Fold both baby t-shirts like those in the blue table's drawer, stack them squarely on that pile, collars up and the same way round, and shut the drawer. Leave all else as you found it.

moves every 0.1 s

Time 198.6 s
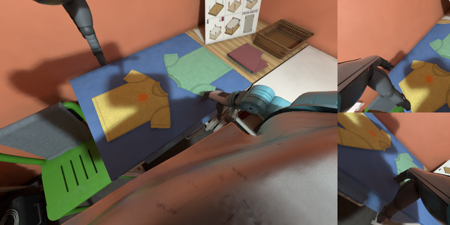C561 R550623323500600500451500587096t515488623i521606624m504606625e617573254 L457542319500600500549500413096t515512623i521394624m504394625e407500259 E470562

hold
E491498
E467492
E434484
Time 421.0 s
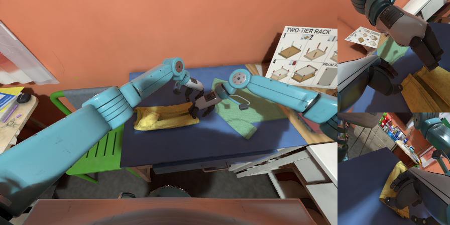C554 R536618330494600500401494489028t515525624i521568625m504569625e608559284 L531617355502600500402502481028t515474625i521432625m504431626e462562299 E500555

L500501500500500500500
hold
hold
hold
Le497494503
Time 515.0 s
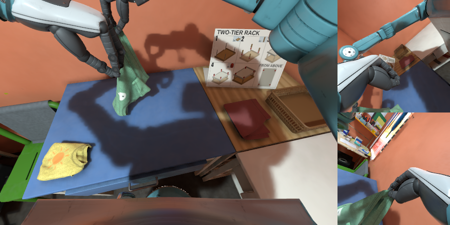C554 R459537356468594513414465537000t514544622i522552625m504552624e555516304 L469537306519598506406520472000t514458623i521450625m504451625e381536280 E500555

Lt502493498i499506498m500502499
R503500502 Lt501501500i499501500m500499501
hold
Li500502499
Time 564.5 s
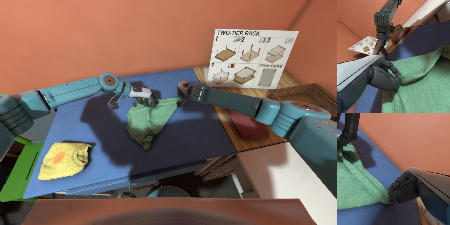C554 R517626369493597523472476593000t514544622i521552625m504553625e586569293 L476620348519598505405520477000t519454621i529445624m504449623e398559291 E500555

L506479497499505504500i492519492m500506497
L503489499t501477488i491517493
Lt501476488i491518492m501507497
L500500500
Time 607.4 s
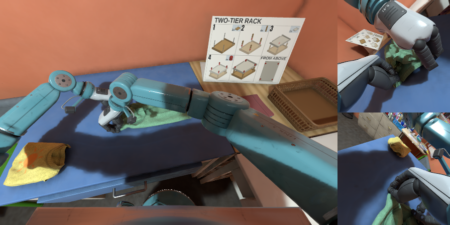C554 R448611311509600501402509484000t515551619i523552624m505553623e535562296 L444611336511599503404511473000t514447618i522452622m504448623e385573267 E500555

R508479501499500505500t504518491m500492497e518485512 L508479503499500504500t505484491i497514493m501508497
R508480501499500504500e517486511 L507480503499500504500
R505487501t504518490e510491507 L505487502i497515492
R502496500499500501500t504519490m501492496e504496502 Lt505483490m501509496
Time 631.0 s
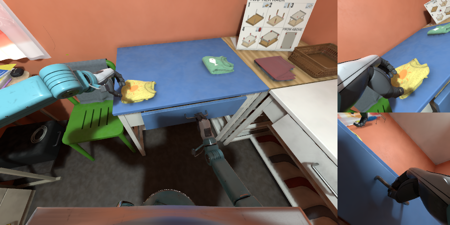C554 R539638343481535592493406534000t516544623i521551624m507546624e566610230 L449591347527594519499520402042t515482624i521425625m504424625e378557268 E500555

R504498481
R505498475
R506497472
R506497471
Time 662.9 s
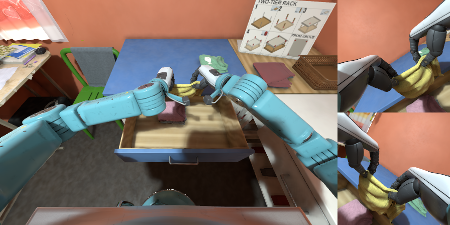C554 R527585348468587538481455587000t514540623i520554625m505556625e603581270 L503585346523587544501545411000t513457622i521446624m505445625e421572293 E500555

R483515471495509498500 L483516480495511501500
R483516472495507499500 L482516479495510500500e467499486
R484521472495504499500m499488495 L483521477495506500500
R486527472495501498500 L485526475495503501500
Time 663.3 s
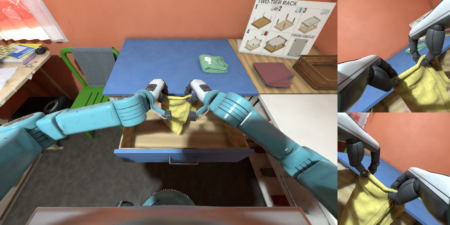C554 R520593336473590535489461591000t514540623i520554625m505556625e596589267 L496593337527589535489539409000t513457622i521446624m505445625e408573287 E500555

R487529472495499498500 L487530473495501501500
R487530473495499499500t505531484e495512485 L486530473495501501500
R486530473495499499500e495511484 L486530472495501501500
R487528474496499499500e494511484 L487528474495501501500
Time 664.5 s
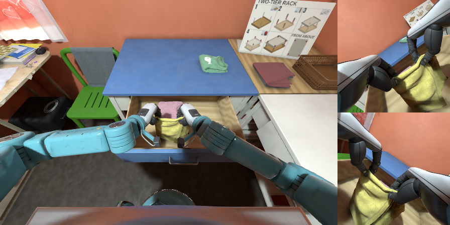C554 R512610321474593527487469594000t514540623i520554625m503556625e592597258 L488610321526593526486530406000t513457622i521446624m505445625e399579276 E500555

hold
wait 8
R502485505 L501485505
R505470509501500500500 L504470509501500500500e505487516
R506462512 L506461512502500500500
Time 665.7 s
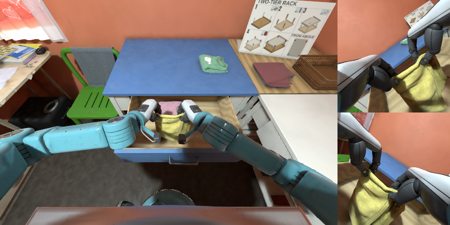C554 R513604322474593527487469594000t514540623i520554625m503556625e592595261 L489604323526593527486531406000t513457622i521446624m505445625e400577279 E500555

R506462512501500500500 L505462512
R506462512501500500500 L505462512501499500500
R506462513502501500500e499485523 L506462513502499500500
R511463518502501501500e502482522 L511462518503500499500
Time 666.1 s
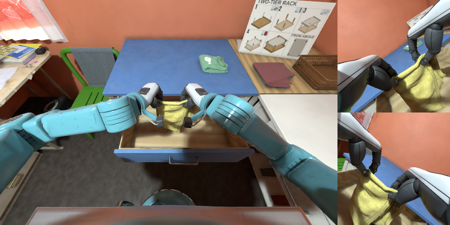C554 R515588328474592529488467594000t514540623i520554625m503556625e591590271 L492588328526592529487533406000t513457622i521446624m505445625e404571287 E500555

R515463524503501501500e506481520 L515463524503500499500
R518464527503501500500 L517464527503499499500
R519464528503500500500 L518464528503499500500e522478521
R519464528503500501500 L517464528503499500500e521477519
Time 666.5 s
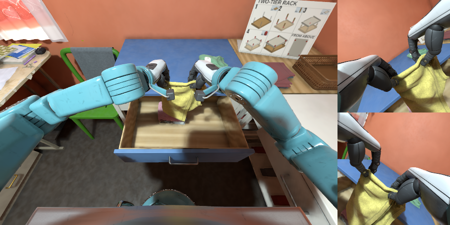C554 R521575337474591532489464593000t514540623i520554625m503556625e593582279 L497575337527591532488536408000t513457622i521446624m505445625e413563295 E500555

R518466526503501501500 L516466526503500499500e520479515
R511478516 L510479516502500499500
R504491506 L504491506
R500499501501500500500 L500499501
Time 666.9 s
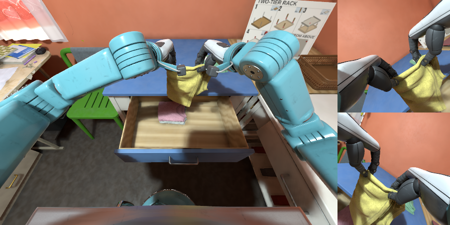C554 R527563345473590535490461592000t514540623i520554625m503556625e594576283 L503563346527590535489539409000t513457622i521446624m505445625e419558299 E500555

hold
hold
hold
hold
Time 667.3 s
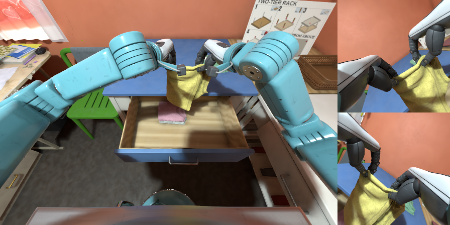C554 R527564346473589536490460591000t514540623i520554625m503556625e594576282 L503563346527590535489539409000t513457622i521446624m505445625e419558299 E500555

hold
hold
B503502500
B512508500
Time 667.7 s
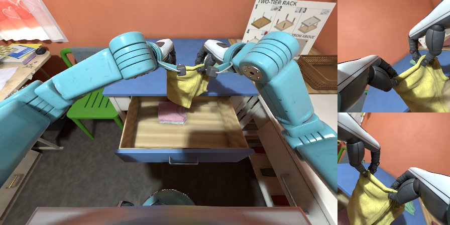C554 R527563346473589536490460591000t514540623i520554625m503556625e594576283 L503563346527589535489539409000t513457622i521446624m505445625e419558300 E500555

B525515500
B537522500
B545527500
B546528500
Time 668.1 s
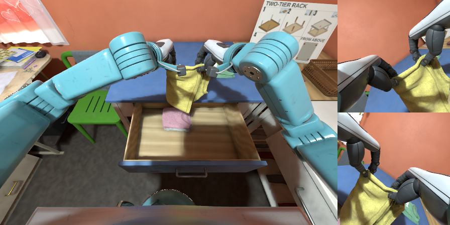C554 R527564345473589536490460591000t514540623i520554625m503556625e594576282 L503564346527590535489539409000t513457622i521446624m505445625e419558299 E500555

L499500500 B542526500
B534520501
B522513501
hold
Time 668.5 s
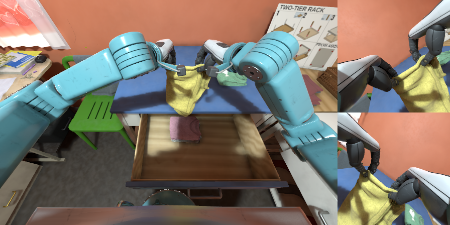C554 R527564345474590536490461591000t514540623i520554625m503556625e595576282 L503564346527590535489539409000t513457622i521446624m505445625e419558299 E500555

hold
hold
hold
R500501501
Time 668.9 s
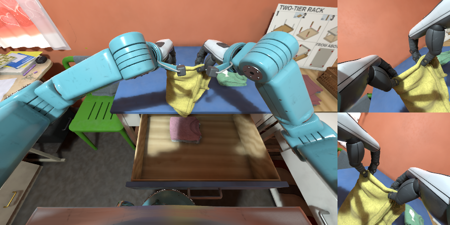C554 R527564346473589536490460591000t514540623i520554625m503556625e594576282 L503564346527590535489539409000t513457622i521446624m505445625e419558299 E500555

hold
hold
hold
hold
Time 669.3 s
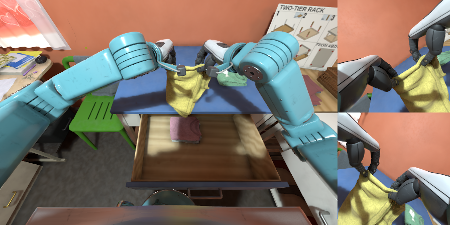C554 R527564345473589536490460591000t514540623i520554625m503556625e594576282 L503564346527590535489539409000t513457622i521446624m505445625e419558299 E500555

hold
hold
L500500500
hold
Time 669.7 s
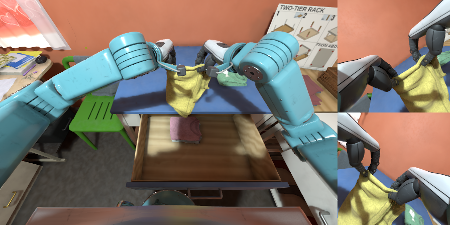C554 R527564345473589536490460591000t514540623i520554625m503556625e594576282 L503564346527590535489539409000t513457622i521446624m505445625e419558299 E500555

R501500502 L501500502
R507501516 L507501516
R514501533499500500500 L514501533499500500500
R519502544498500500500 L518502544498500500500
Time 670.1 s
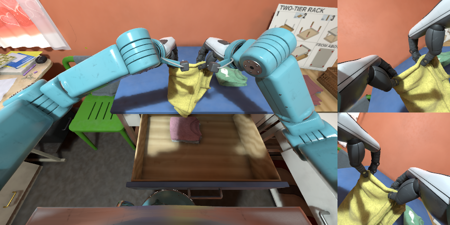C554 R529564352474590535490461591000t514540623i520554625m503556625e595575283 L506564353527590535489539408000t513457622i521446624m505445625e422557301 E500555

R520502546 L519501546
R520501545499500499500 L519501545499501500500e527488508
R519501545499500499500 L519501545e529486507
R513503546 L512503546500500500500e527487505
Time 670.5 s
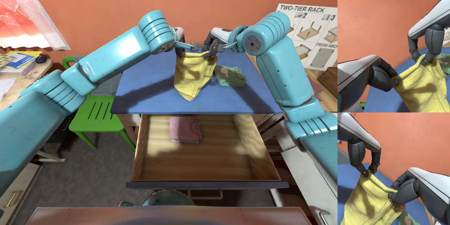C554 R537564368474591533489463592000t514540623i520554625m503556625e594570287 L513565369527591532488536408000t513457622i521446624m505445625e434552304 E500555

R506505546 L505505546e524489503
R501506545 L500506545
R500506544 L499505544
R501504529 L499503529
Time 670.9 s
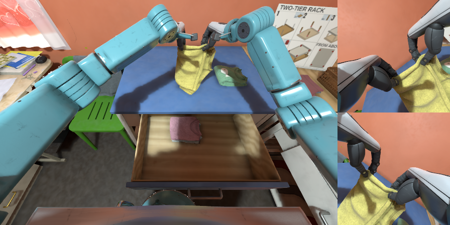C554 R539567389474591532489464593000t514540623i520554625m503556625e586565294 L515567390526591532488536407000t513457622i521446624m505445625e445547305 E500555

R501502512
R501500502501500500500 L499499502
R500500500
hold
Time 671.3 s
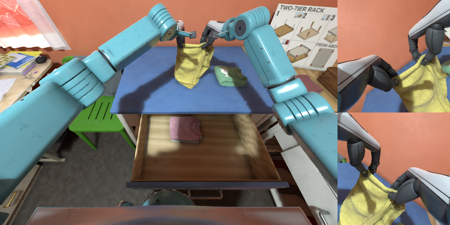C554 R539567392474591533489463592000t514540623i520554625m503556625e584564295 L515567393527591532488536408000t513457622i521446624m505445625e447547305 E500555

L500500500
hold
hold
hold
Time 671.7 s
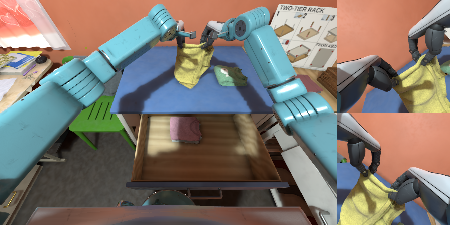C554 R539567392474591533489463592000t514540623i520554625m503556625e584564295 L515567393527591533488537408000t513457622i521446624m505445625e447547305 E500555

hold
hold
hold
hold
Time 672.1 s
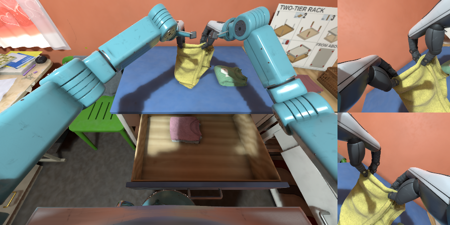C554 R539567392474591533489463592000t514540623i520554625m503556625e584564295 L515567393527591533488537408000t513457622i521446624m505445625e447547305 E500555

hold
hold
hold
hold
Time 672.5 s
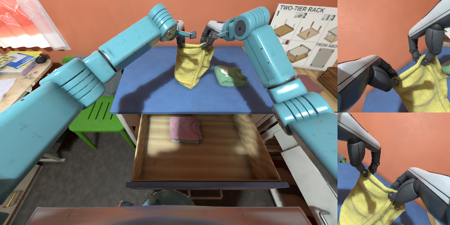C554 R539567392474591533489463592000t514540623i520554625m503556625e584564295 L515567393527591533488537408000t513457622i521446624m505445625e447547305 E500555

hold
hold
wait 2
R500507496 L500507497
R500514493 L500514493
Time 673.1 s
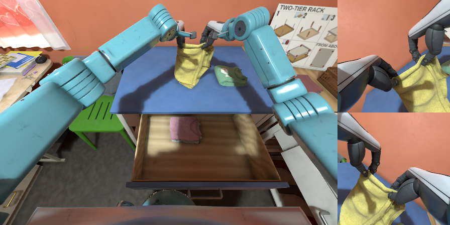C554 R539568391474591533489463592000t514540623i520554625m503556625e585564295 L515568392527591533488537408000t513457622i521446624m505445625e447547304 E500555

R501519491 L500519491
R501518490 L500518490
R500519486 L500519486
R500519482501500501500 L499520482501500500500
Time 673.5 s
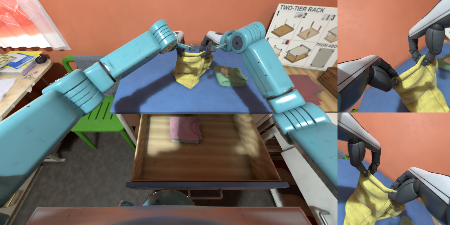C554 R539576387474591533489463592000t514540623i520554625m503556625e587570290 L515576388527591533488537408000t513457622i521446624m505445625e443554303 E500555

R501520480 L500520480
R500520480502500500500 L500520480502500499500e486517494
R500521480 L500520480
R500521479501500501500 L499521479501500500500
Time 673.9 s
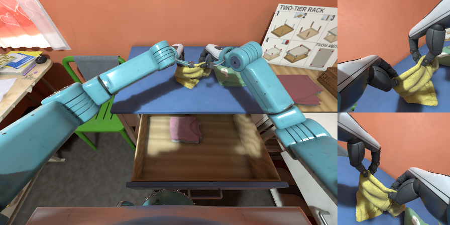C554 R539584379474590535489461591000t514540623i520554625m503556625e591578283 L515584380528589535489539409000t513457622i521446624m505445625e438562301 E500555

R501521478501501501500 L499522477501500500500
R501522476 L500522475501500500500
R500522474501500500500e512515476 L500522474501499500500
R500522474502500500500e512514475 L500522474502499500500
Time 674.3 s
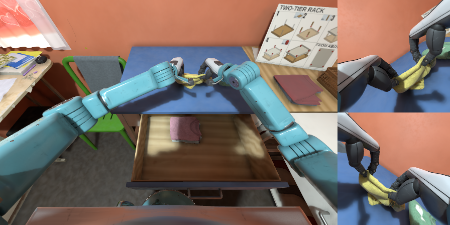C554 R539593369473589537490459591000t514540623i520554625m503556625e595585273 L515593370527589537489541409000t513457622i521446624m505445625e434570297 E500555

R500522473 L500522474
R500521474501500500500 L500521474501500500500e491516489
R500519475501500501500 L500519475501500499500e492514489
R501517476502500501500 L500517476e493514489
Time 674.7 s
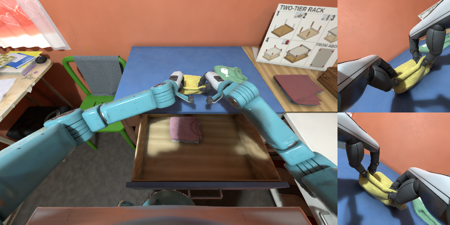C554 R539602358473588539491457590000t514540623i520554625m503556625e598591263 L515602359528588539490543410000t513457622i521446624m505445625e430577292 E500555

R500515477 L499516477501500500500e495514489
R500516477501501500500 L500516477502500500500e496514489
R500515477501501500500 L500515477
R500514478501500500500 L500513479501499500500
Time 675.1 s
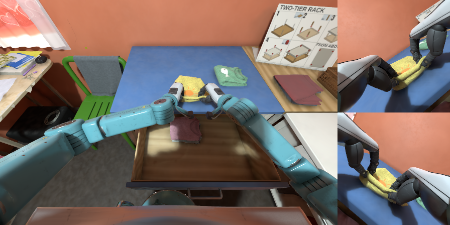C554 R539607350473587541492455589000t514540623i520554625m503556625e600595252 L515607351528587541490545411000t513457622i521446624m505445625e428583287 E500555

R501509486501500500500 L500509486
hold
hold
hold
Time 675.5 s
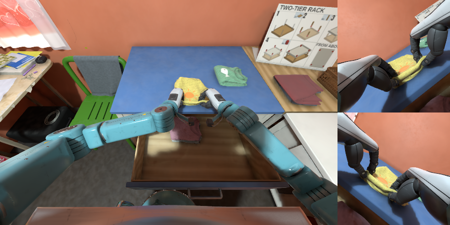C554 R539610345473586542492454588000t514540623i520554625m503556625e600596248 L515610346528587542491546411000t513457622i521446624m505445625e428585285 E500555

R500500500
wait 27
R500502499 L500502499
R500504498t505531485 L500504498m500511495
R500504497499500500500t504523490i500484493m502491496 L500503497499501500500t505479491i499514494m500508497
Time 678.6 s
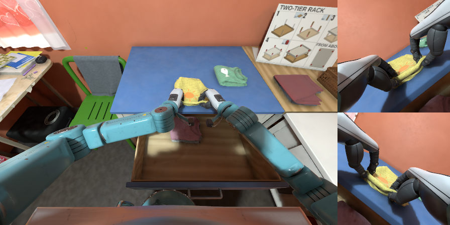C554 R539611345473586542492454588000t514540623i520554625m503556625e600596248 L515611346528587542491546411000t513457622i521446624m505445625e428586285 E500555

R500502497497499500500t502508498i501495498m501498499 L500502496498501500500t503495498i500504498m500501499
R500501496496499499500t501493501i501506500m501505500 L500501497497501501500t502509502i500494501m500495501
R500500496496499499500t501495501i501504501m500502500 L500501497496501501500t502508502i499496501m500497500
R500500496497499499500t501489501i500509501m500506500 L500499497496501501500t501513501i499491501m499492500
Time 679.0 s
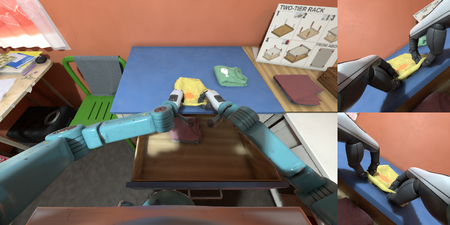C554 R539611343473589538490458590008t515536624i521558625m504560626e601595249 L515612344528588538489542410006t515463624i521442625m505441625e428585285 E500555

R500500497497499499500t500495500i500503500m500503499 L500500496496501501500t500505501i499495501m499496500
R500500497496499499500t500493500i500507500m500508499 L500500497496501501500t500507500i500490500m499491500
R500500496496499499500t500493500i500507500m500509499 L500500496496501501500t500507500m500493500
R500500494494499499500t500493500i500506500m500509500 L500500494494501501500t500509500i500495500m501496500
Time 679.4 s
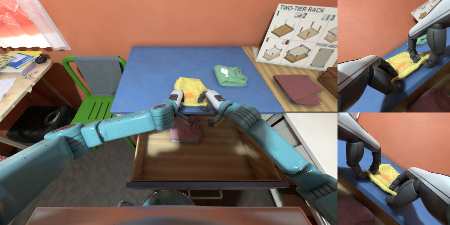C554 R539611341474591533489463592023t515529624i521566626m504568625e602594250 L515611342527591533488537408023t515470624i521432625m503432625e427584286 E500555

R500499491492499499500t500494500m500502500 L501499490492501501500t500508500i500499500
R499499489491498499500t499494501m500498501 L501499488491502502500e500494505
R499499488490498498500 L501499488491502502500t500505500e500493506
R500498488490498498500t500501500 L500499489491502502500t500500501
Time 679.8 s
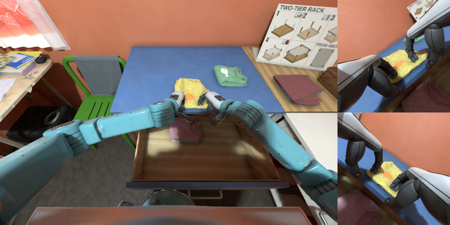C554 R539611337475594521486475596032t515523625i521569625m504570625e604591253 L515611338525594521485525404032t515478624i521431626m505431625e427582288 E500555

R500496489491498498500 L500496489491502502500t500498500
R500485492 L500484491t500497500
R500472495498499499500 L500472495
R500464497 L500465497499500500500
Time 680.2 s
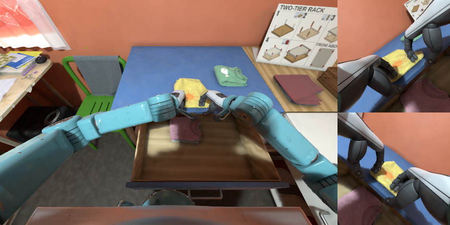C554 R539605333477596513484483597029t515525624i521569625m504569626e606588257 L515605334524596513483518403030t515476624i521431625m505431625e428580290 E500555

R500466497 L500466498t500499500
R500479498 L500478498e502489508
R500492499 L500492499
hold
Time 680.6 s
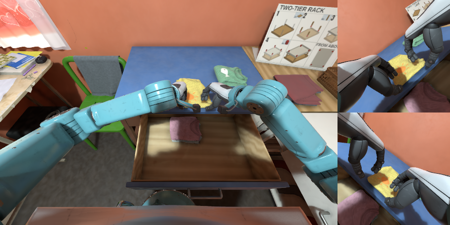C554 R539596332477596513483483597029t515525624i521569625m504569626e606586261 L515596333524596512483517403029t515475624i521431625m505431625e429576293 E500555

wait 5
L501500499
hold
hold
L500500500
hold
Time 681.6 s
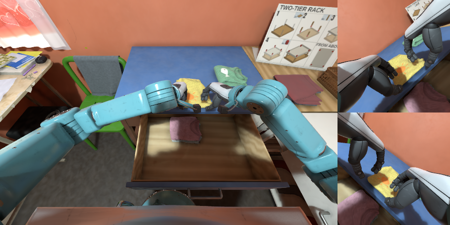C554 R539596332477596513483483597029t515525624i521569625m504569626e606586261 L515596333524596512483517403029t515475624i521431625m505431625e429576293 E500555

R503499501500497499500t500497500i500503500m500503500 L502498504501503501500t500503500i500497500m500497500
R508498502500491497500 L505496512502509504500
R512496504501486496500 L508495518502514507500
R513495505501485495500 L509495519502515507500
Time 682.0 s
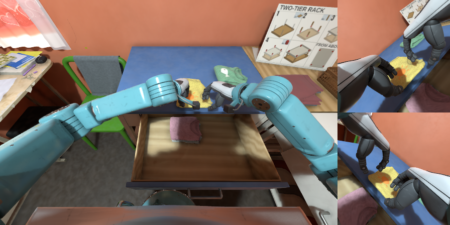C554 R541595332479597511472483595035t515522624i521572626m504572626e609582261 L517595337520597512471517406034t515478624i521428626m504429625e430572295 E500555

R513495505501485495500 L509495518502515507500
R513496505501484495500 L509494519503515507500
R513496505501484495500 L509495519503516507500
R513495505502485495500 L509495519503516507500
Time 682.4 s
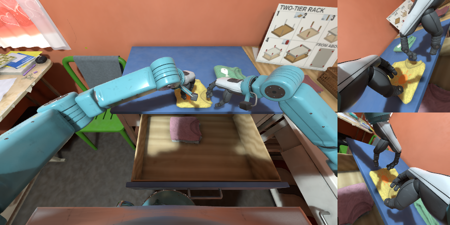C554 R547593334484598508451485586035t515522624i521572626m504572626e614576262 L520593344512599512449516415035t515478624i521428626m504428625e433565299 E500555

R513495504501485496500 L509495518502515507500
R514496504501485496500 L509494518502515506500
R513496504501485495500 L510494518503515506500
R513496505501484495500 L509495519503515507500
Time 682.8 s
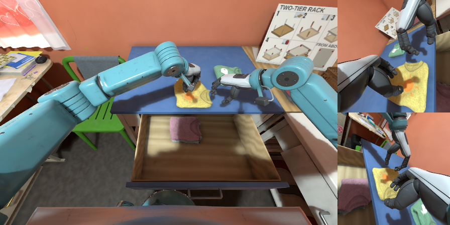C554 R552592336488599507435487574035t515522624i521572626m504572626e617571263 L523591351506599512433513427035t515478624i521428626m504428625e438559302 E500555

R511497505501484496500t500499500i500501500m500501500 L509497517503514506500t500501500i500499500m500499500
R509501505500483497500 L509500513503513504500
R507503504500482499500 L509502510503512503500
R506503505500482499500 L509503508503512503500
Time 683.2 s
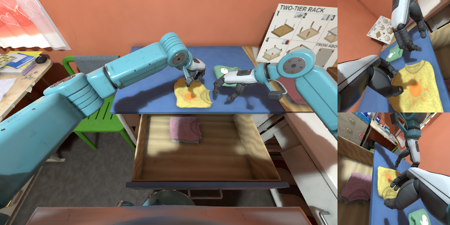C554 R557592338492600505416490554037t515521624i521573626m504573626e616569266 L528590358501599516418510444036t515479624i521427626m504427625e444554303 E500555

R506503505500482499500 L509503508503512503500
R506503505500482499500 L509503508503512503500e513490501
R506503505499482499500 L509503509502512502500e514486501
R506503505499482499500 L509503509502512503500e516485500
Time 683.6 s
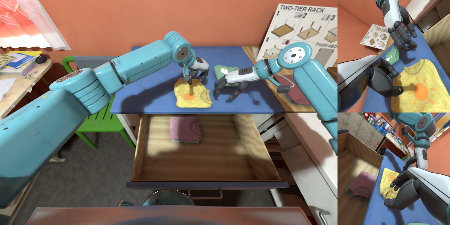C554 R559593340492600503405491530037t515521624i521573626m504573626e613568272 L531592362500598520409508460036t515479624i521427626m504427625e450551303 E500555

R504502504500486500500 L507502507502509502500e514491500
R502502502500493500500 Le506496500
R501500500
hold
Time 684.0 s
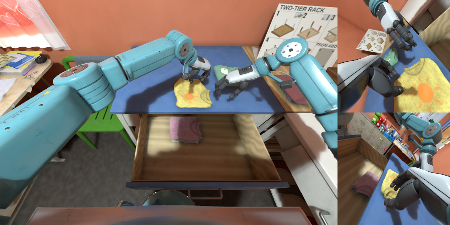C554 R561593341491600501402491518037t515521624i521573626m504573626e610567275 L533592363500598522406507467036t515479624i521427626m504427625e453548303 E500555

hold
B500499500
B500490501
B500477501
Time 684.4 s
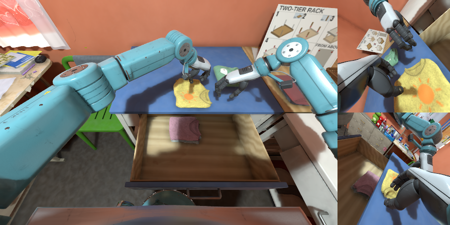C554 R561593341492600501402492518037t515521624i521573626m504573626e610567275 L533592363500598522406507467036t515479624i521427626m504427625e453548304 E500555

B500467502
B500468502
B500480501
hold
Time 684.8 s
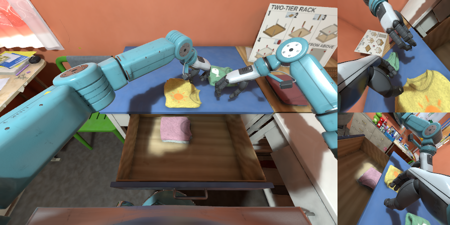C554 R560593341491600501402491518037t515521624i521573626m504573626e609567275 L533592363499598522406507467036t515479624i521427626m504427625e452548303 E500555

hold
hold
hold
hold
